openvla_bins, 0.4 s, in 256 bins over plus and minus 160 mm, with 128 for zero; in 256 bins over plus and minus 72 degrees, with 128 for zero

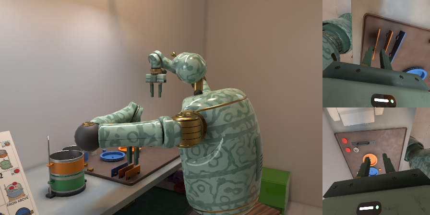R -31 -71 1592, -1 99 14, 93 6 -35, 36. L -120 228 1164, -1 99 14, -86 -8 51, 22. Base. Camera 462, 1 -99 -14

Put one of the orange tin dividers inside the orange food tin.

128 128 128 128 128 128 83 128 149 128 128 127 128 51 128 128 128
